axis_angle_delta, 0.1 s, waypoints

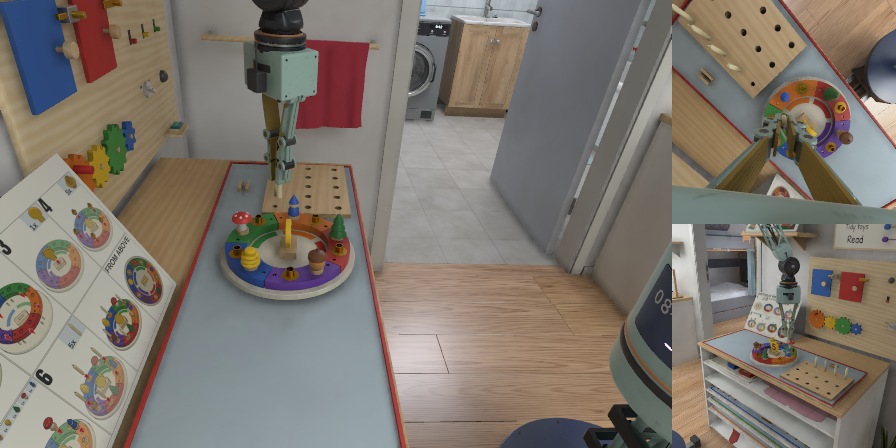R 720 -386 174, 1 -2 -100, -64 77 -2, 10. Base. Camera 670 435 557, -7 -85 -52, -100 5 6

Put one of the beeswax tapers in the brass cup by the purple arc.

position: -0.3 3.5 -0.1; rotation: 0.71 0.70 0.11 1.1; gripper: 0.6
base: 0.0 0.0 0.0
